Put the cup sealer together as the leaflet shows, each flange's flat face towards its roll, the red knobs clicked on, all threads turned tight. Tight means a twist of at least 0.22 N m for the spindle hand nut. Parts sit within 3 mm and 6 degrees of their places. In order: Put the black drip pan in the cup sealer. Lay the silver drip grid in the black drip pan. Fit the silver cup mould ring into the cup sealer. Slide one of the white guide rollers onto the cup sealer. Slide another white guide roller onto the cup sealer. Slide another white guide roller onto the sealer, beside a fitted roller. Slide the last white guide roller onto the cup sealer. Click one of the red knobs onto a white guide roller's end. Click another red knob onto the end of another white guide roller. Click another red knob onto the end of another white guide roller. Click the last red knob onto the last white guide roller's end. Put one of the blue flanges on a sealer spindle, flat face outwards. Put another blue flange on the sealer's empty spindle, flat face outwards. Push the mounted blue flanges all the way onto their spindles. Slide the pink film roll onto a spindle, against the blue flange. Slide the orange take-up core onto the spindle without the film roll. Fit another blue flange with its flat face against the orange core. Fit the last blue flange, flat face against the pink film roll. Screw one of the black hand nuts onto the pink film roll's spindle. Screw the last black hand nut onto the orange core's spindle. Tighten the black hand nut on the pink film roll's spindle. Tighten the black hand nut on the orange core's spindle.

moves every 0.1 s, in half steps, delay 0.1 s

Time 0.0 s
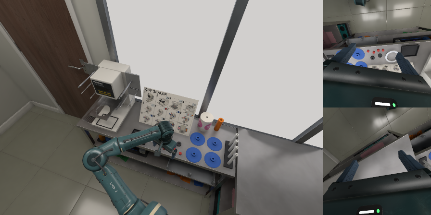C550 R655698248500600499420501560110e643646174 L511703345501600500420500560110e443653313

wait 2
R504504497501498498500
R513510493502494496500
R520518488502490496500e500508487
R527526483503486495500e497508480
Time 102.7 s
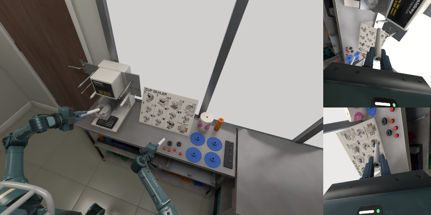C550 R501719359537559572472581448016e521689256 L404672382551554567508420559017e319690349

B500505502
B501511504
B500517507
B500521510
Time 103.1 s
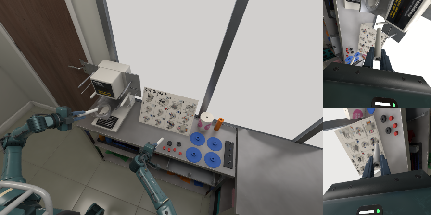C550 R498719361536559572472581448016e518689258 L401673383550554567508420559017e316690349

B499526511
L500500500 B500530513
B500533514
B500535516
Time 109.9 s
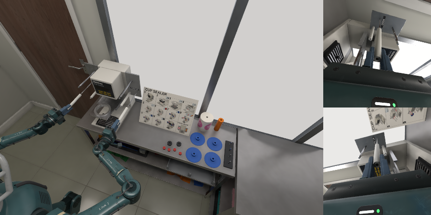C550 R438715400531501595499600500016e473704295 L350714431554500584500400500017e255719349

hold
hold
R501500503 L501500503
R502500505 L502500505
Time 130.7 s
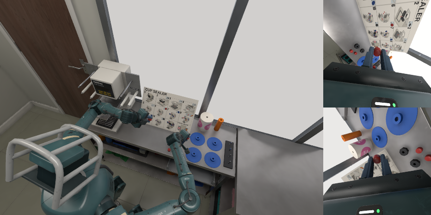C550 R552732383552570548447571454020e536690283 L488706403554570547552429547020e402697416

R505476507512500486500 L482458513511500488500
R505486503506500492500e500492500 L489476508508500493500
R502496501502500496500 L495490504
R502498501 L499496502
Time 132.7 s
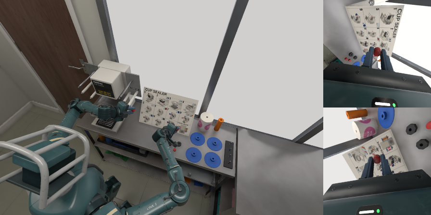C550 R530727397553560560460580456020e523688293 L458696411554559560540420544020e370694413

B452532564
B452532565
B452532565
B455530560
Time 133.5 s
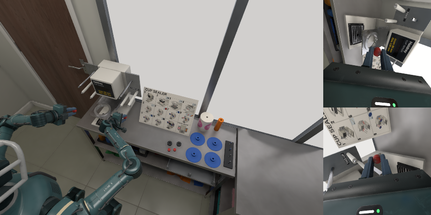C550 R441726417530559575478581445020e472688318 L369695406530559575521419555020e286694377

B489507516
R504502502
hold
hold
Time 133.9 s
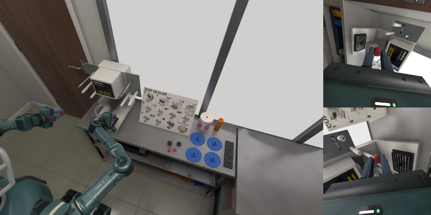C550 R427726417525559577481581444020e463688320 L356695402526559576519419556020e275694369

hold
hold
hold
hold
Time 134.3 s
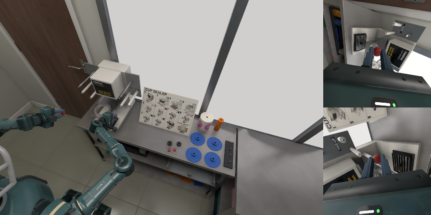C550 R428726418525559577480581444020e464688320 L357696402526559576519419556020e275694369

hold
hold
hold
hold
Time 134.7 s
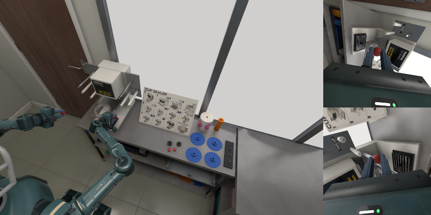C550 R428726418525559577480581444020e464688320 L357696402526559576519419556020e275694369

hold
hold
hold
hold
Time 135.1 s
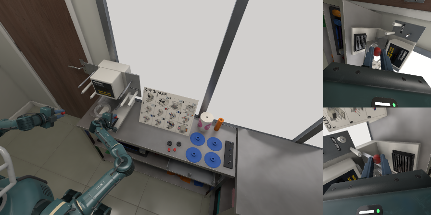C550 R428726418525559577480581444020e464688320 L357696402526559576519419556020e275694369

hold
hold
hold
hold
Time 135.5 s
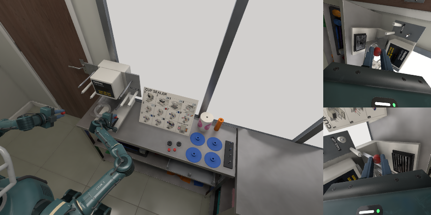C550 R428726418525559577480581444020e464688320 L357696402526559576519419556020e275694369

hold
hold
hold
hold
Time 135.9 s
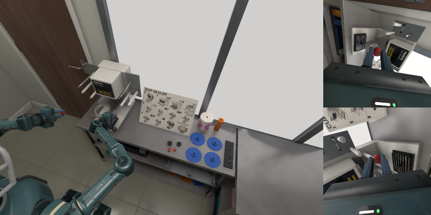C550 R428726418525559577480581444020e464688320 L357696402526559576519419556020e275694369

hold
hold
hold
hold
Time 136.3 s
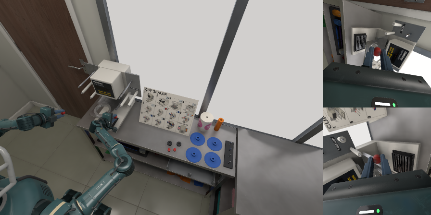C550 R428726418525559577480581444020e464688320 L357696402526559576519419556020e275694369

hold
hold
hold
R501500503503500499500 L502504508503500499500
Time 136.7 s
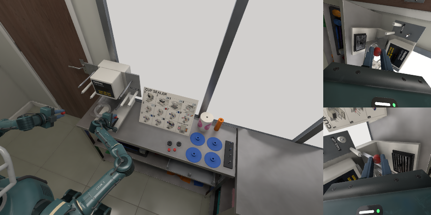C550 R428726418525559577480581444020e464688320 L357696402526559576519419556020e275694369

R503498506508500498500 L506510519505500498500
R504498514514500496500 L511518535511500497500
R506496519519500494500 L517526552517500493500
R506494526525500491500 L523536571525500491500
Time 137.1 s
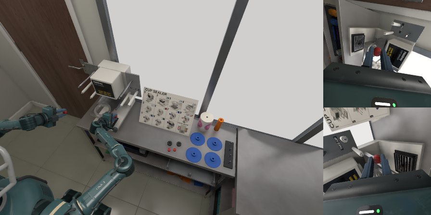C550 R429726419526554580482584449020e464689320 L358698406526556579518417553020e275696369

R508492532533500488500 L527544585530500491500
R508492532536500488500 L528546592531500489500
R510492533536500488500 L530548596533500488500
R508490532536500488500 L530548596533500488500
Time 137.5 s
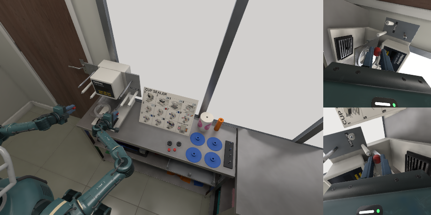C550 R430725425530533589489594469020e463695321 L363706424529537588512407535020e275705368

R507490529533498488500 L530546591533500488500
R506492523528498490500 L529544586531500489500
R504494518523500492500 L527540576528500490500e541536499
R501496512516500495500 L519530558522500493500e537526499
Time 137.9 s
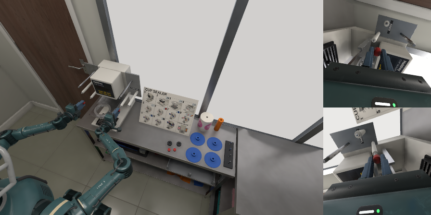C550 R432723431531509595497600492020e460701322 L369716443531513594504401513020e282716367

R502496505508500498500 L512520541514500494500
R502498501503500499500 L507510524
L504506509503502499500
L501502503
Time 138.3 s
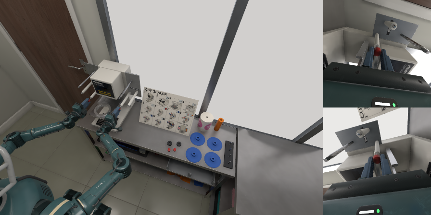C550 R432722433531501595499600499020e458703322 L372721453531501595500400501020e289720367

hold
hold
hold
hold
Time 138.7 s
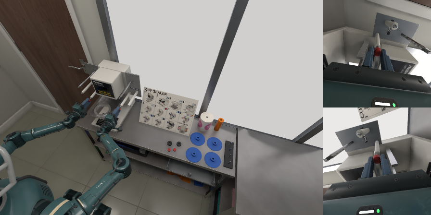C550 R432722433531501595499600499020e458704322 L372721453532501595500400501020e289720367

hold
hold
hold
hold
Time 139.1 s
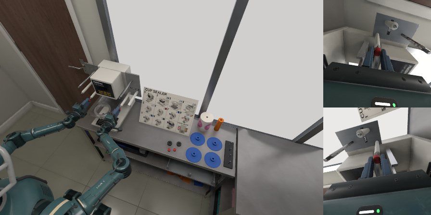C550 R432722433531501595499600499020e458704322 L372721453532501595500400501020e289720367

hold
hold
hold
hold
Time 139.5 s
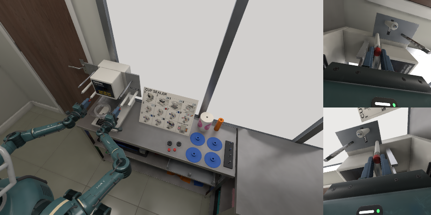C550 R432722433531501595499600499020e458704322 L372721453532501595500400501020e289720367

hold
hold
hold
hold
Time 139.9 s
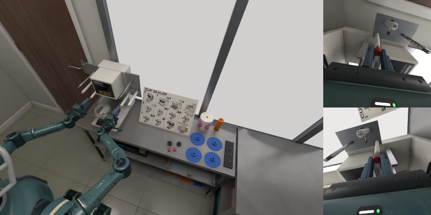C550 R432722433531501595499600499020e458704322 L372721453532501595500400501020e289720367

hold
hold
hold
hold
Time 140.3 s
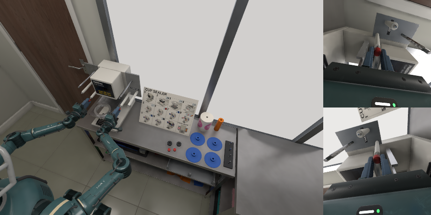C550 R432722433531501595499600499020e458704322 L372721453532501595500400501020e289720367

hold
hold
hold
hold
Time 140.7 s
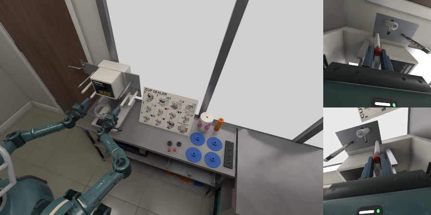C550 R432722433531501595499600499020e458704322 L372721453532501595500400501020e289720367

hold
hold
hold
hold
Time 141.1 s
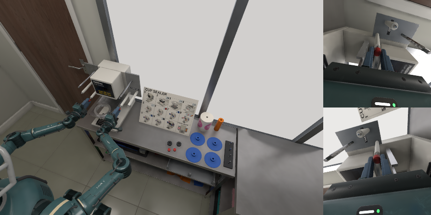C550 R432722433531501595499600499020e458704322 L372721453532501595500400501020e289720367

hold
hold
hold
hold
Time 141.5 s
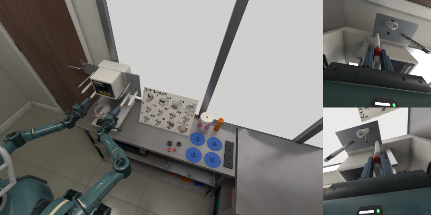C550 R432722433531501595499600499020e458704322 L372721453532501595500400501020e289720367

R501500503
L501500503
R500500504 L502500505
R502500508 L502500508503498499500
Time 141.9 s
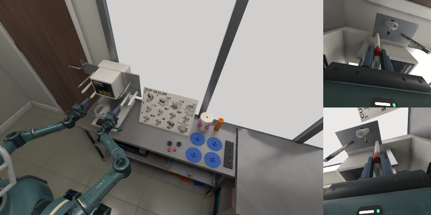C550 R433722433531501595499600499020e458704323 L372721453532501595500400501020e289720367

R504500514 L502500513
R507500517 L505500516500500500500
R505500516 L505498516
R504500514 L505500512
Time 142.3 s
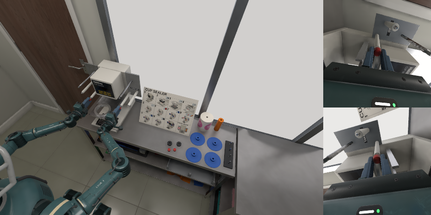C550 R433722436531501595499600499020e457704324 L373721456531500595500400500020e291720367

L503500506
hold
hold
L500500500
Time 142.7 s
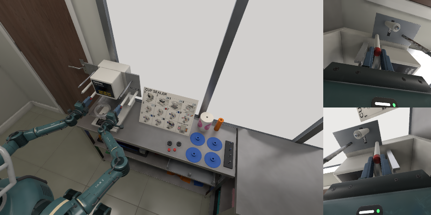C550 R434722438531501595499600499020e456704324 L374721458531500595500400500020e292720367

hold
hold
hold
hold
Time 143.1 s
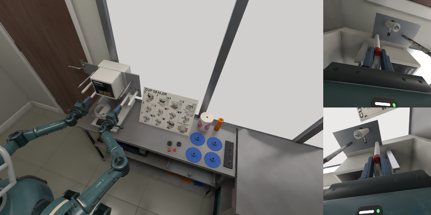C550 R434722438531501595499600499020e456704324 L374721458531500595500400500020e292720367

R502500505 L502500505
R503500511e495492504 L504500509
R505500516 L506500514
R507500524 L508500523
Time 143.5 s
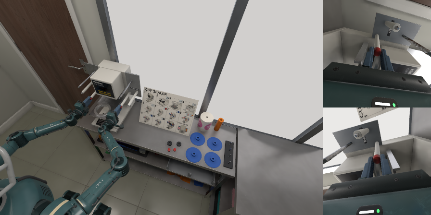C550 R434722438531501595499600499020e455703325 L374721458531500595500400500020e293720368

R508500527 L509500525
R506500526 L509500525
hold
hold
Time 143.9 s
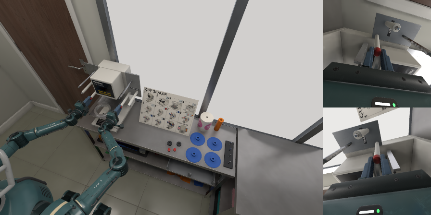C550 R434722438531501595499600499020e454703325 L374721458531500595500400500020e294720368

R507500524
hold
hold
hold
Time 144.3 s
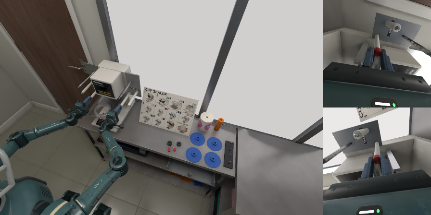C550 R434722439531501595499600499020e454703325 L374721459531500595500400500020e294720368

R505500516 L505500516
R502500508 L502500508
R501500503 L501500503
R499500497 L499500497
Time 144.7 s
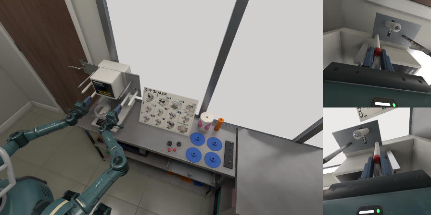C550 R434722439531501595499600499020e455703325 L374721459531500595500400500020e293720368

hold
R499500497
hold
hold
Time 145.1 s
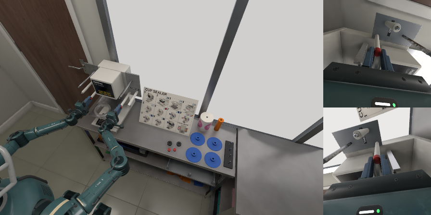C550 R434722439531501595499600499020e455703325 L374721459531500595500400500020e293720368

hold
hold
hold
hold
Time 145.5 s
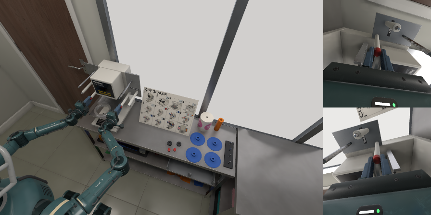C550 R434722439531501595499600499020e455703325 L374721459531500595500400500020e293720368

hold
hold
hold
hold
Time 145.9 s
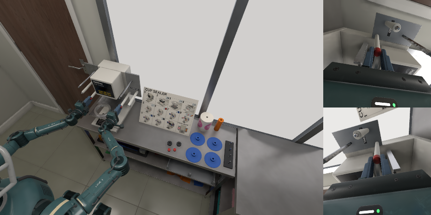C550 R434722439531501595499600499020e455703325 L374721459531500595500400500020e293720368

hold
hold
hold
hold
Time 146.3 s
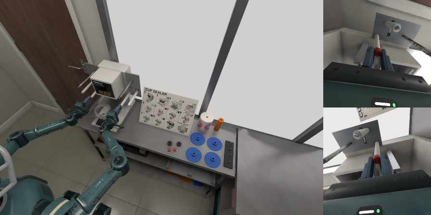C550 R434722439531501595499600499020e455703325 L374721459531500595500400500020e293720368

hold
hold
hold
hold
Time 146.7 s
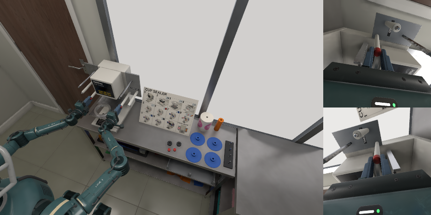C550 R434722439531501595499600499020e455703325 L374721459531500595500400500020e293720368

hold
hold
hold
hold
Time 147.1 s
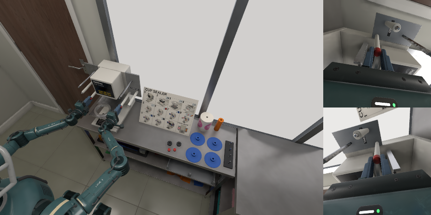C550 R434722439531501595499600499020e455703325 L374721459531500595500400500020e293720368

hold
hold
hold
hold
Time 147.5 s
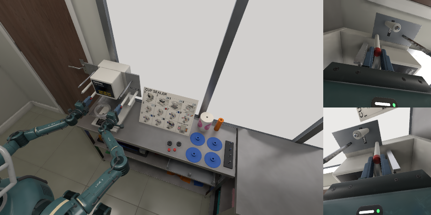C550 R434722439531501595499600499020e455703325 L374721459531500595500400500020e293720368

hold
hold
hold
hold
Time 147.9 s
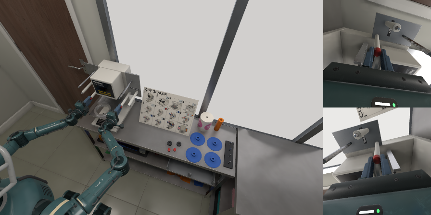C550 R434722439531501595499600499020e455703325 L374721459531500595500400500020e293720368

hold
hold
hold
hold
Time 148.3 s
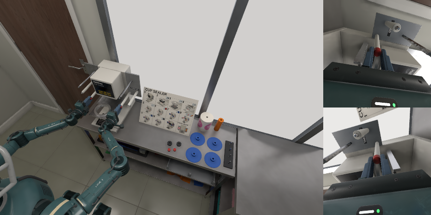C550 R434722439531501595499600499020e455703325 L374721459531500595500400500020e293720368

hold
hold
hold
hold
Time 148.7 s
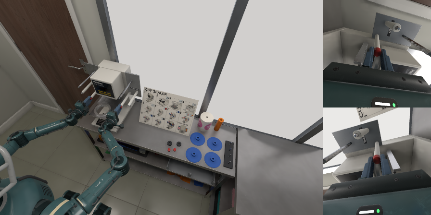C550 R434722439531501595499600499020e455703325 L374721459531500595500400500020e293720368

hold
hold
hold
hold
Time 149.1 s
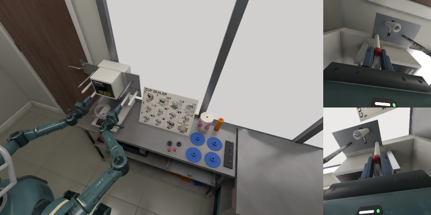C550 R434722439531501595499600499020e455703325 L374721459531500595500400500020e293720368

hold
hold
hold
hold
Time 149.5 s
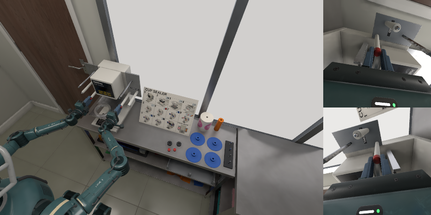C550 R434722439531501595499600499020e455703325 L374721459531500595500400500020e293720368

hold
hold
hold
hold
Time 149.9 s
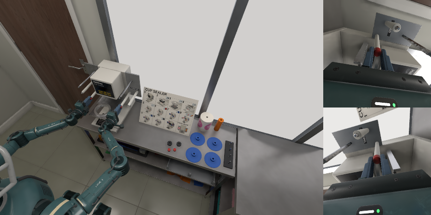C550 R434722439531501595499600499020e455703325 L374721459531500595500400500020e293720368

hold
hold
hold
hold
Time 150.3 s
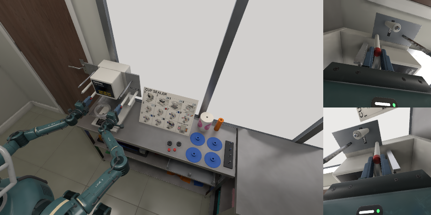C550 R434722439531501595499600499020e455703325 L374721459531500595500400500020e293720368

hold
hold
hold
hold
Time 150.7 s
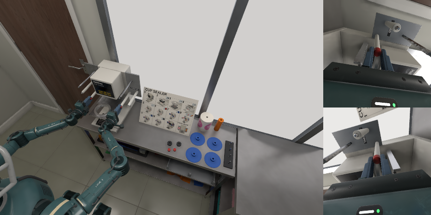C550 R434722439531501595499600499020e455703325 L374721459531500595500400500020e293720368

hold
hold
R497500496500500500512 L500500496500500500512
hold
